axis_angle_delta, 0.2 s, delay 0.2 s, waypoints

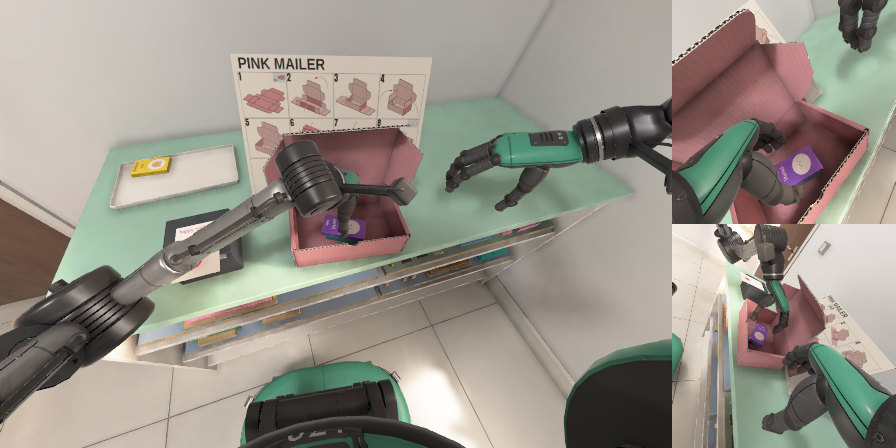R 414 -310 151, 8 15 -99, 46 87 17, 81, tips 16 -1 125, 21 95 125, 4 94 126, -13 95 122, -28 96 107. L 446 -85 82, -2 -12 -99, -94 33 -3, 66, tips 15 -6 125, 21 -87 125, 4 -87 126, -12 -88 122, -28 -96 106. Base. Head -8 42. Camera 175 -12 441, 57 -10 -81, -14 -99 3

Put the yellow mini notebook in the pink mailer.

right position: 0.0 0.0 0.0; rotation: 0.61 -0.09 -0.79 0.6; gripper: 8.1; thumb: 0.0 0.0 0.0; index: 0.0 0.0 0.0; middle: 0.0 0.0 0.0; ring: 0.0 0.0 0.0; little: 0.0 -0.1 0.0
left position: -4.6 4.9 4.1; rotation: 0.67 0.59 -0.46 0.2; gripper: 6.9; thumb: 0.0 0.1 0.0; index: 0.0 -0.1 0.0; middle: 0.0 -0.1 0.0; ring: 0.0 -0.1 0.0; little: 0.0 0.2 0.1
base: 0.0 0.0 0.0
